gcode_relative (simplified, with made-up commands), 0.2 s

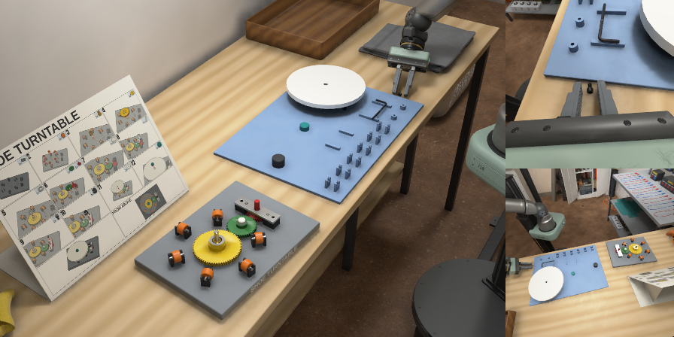R 83 -395 15, 60 48 -64, 63 -78 0, 22. Base. Camera 1254 827 1003, -39 -69 -61, -87 50 -1

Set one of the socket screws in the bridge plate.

G91 G1 X0.0 Y0.0 Z0.0 A0.0 B0.0 C0.0 S0.0
